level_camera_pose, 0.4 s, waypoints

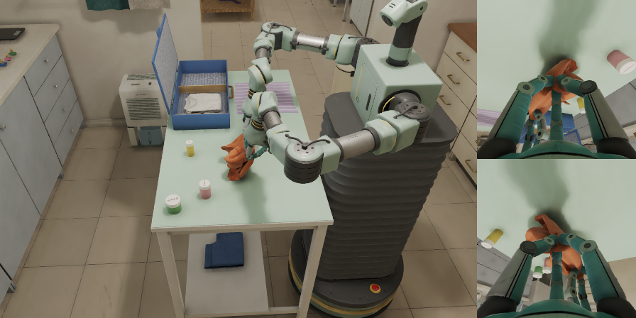R 37 889 1158, -15 98 -13, 55 -3 -84, 7, tips 0 -5 148, 9 8 148, -15 10 145. L 42 890 1031, -16 98 12, -48 3 -88, 7, tips 0 8 147, 7 -8 148, -14 -8 146. Base. Camera 1855, 0 66 75, 100 1 0
R509722540485598487555497416007t500500500i500500500m500500500 L510723508484598512452503412007t500500500i500500500m500500500 B500500500

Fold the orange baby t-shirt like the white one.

R506707540473595487555504416000t500511494i487489492m507495496 L507707507472595511453496412000t500491495i488511492m509506495
